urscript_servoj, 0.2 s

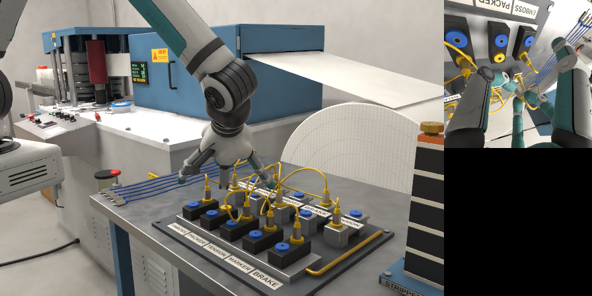R joints 68 27 113 45 60 -127, 367 -360 936, 51 37 -78, 70 34 63, 21, tips 0 -18 131, 89 -29 145, 11 15 132, -11 15 132, -98 -32 142. Torso joints 654. Base. Camera -289 -756 1189, 82 50 -26, 51 -86 -3
servoj([1.1952, 0.4762, 1.9711, 0.7859, 1.0488, -2.2111])
rq_move(222)
set_thumb([0.000, -0.018, 0.131])
set_index([0.089, -0.029, 0.145])
set_middle([0.011, 0.015, 0.132])
set_ring([-0.011, 0.015, 0.132])
set_little([-0.098, -0.032, 0.142])
set_torso([0.654])
set_base([0.000, 0.000, 0.0000])

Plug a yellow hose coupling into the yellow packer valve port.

servoj([1.1977, 0.5363, 1.9656, 0.8119, 1.0195, -2.2689])
rq_move(246)
set_thumb([0.000, -0.015, 0.130])
set_middle([0.004, 0.013, 0.128])
set_ring([-0.003, 0.013, 0.128])
set_little([-0.100, -0.032, 0.139])
set_base([0.000, 0.000, 0.0001])
